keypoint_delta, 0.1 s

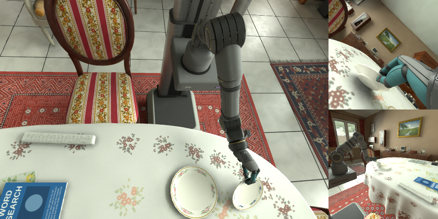R 372 620 46, 18 76 -63, 21 -65 -73, 0, tips 13 33 103, 18 41 105, 4 41 105. Camera 703, 10 89 45, 99 -11 0

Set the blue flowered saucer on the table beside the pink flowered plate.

R496520513t504532481i497476485m500486491
